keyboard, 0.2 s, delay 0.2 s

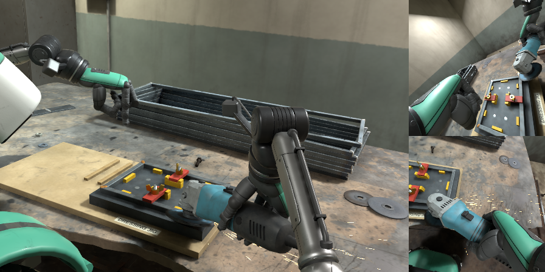R 75 373 557, -50 86 -9, 64 44 63, 27, tips 24 30 122, 18 78 124, 4 64 124, -12 64 120, -27 68 109. L -159 285 832, 34 94 5, -92 34 -18, 0, tips 21 -44 80, 18 -45 124, 6 -44 74, -10 -40 66, -23 -38 60. Base. Camera 500, 2 35 94, 100 -7 0

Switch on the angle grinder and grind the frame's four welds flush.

R> x15
